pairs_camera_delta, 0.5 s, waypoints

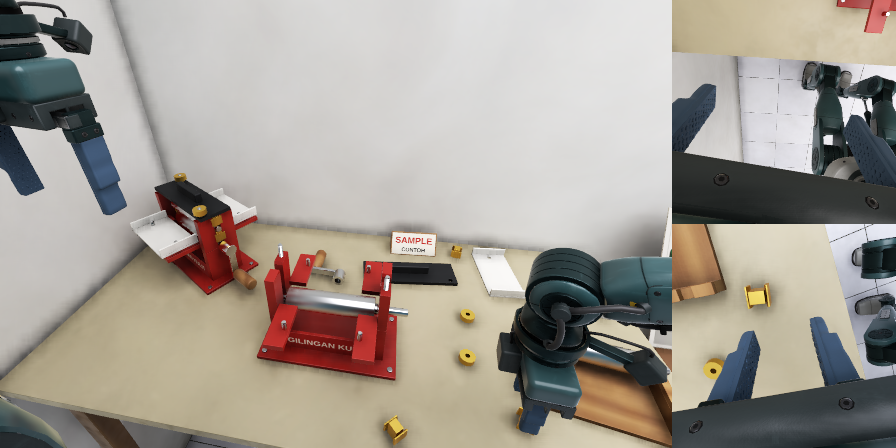R 254 239 430, 12 85 51, -31 52 -79, 44. L -275 -34 330, 0 84 55, 94 18 -28, 110. Base. Head 19 33. Camera 529, 0 -84 -55

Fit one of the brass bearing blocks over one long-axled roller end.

R: position x=+15 y=-6 z=+16 rotation rx=-1.5 ry=-5.9 rz=-13.1 | L: position x=+0 y=+0 z=+0 | base forward=+0 left=+0 turn_left=+0.0
